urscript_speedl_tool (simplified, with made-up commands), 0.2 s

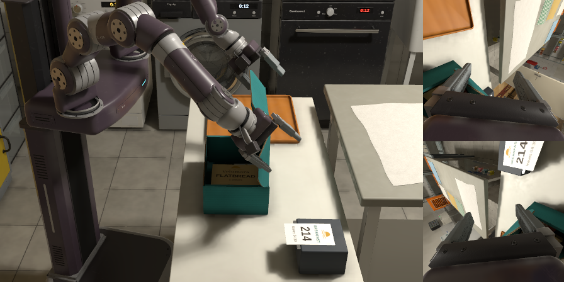R 162 737 1135, 69 69 21, -66 72 -20, 93. L 165 738 1520, 69 69 -24, 65 -73 -23, 94. Base. Camera 986, 0 53 85, 100 0 0

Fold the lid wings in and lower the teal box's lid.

right: speedl(in_tool([-0.088, 0.048, -0.043, 0.00, 0.00, 0.00]), a=5)
right: rq_move(2)
left: speedl(in_tool([-0.088, -0.048, -0.046, 0.00, 0.00, 0.00]), a=5)
left: rq_move(0)
set_base([0.000, 0.000, 0.00])
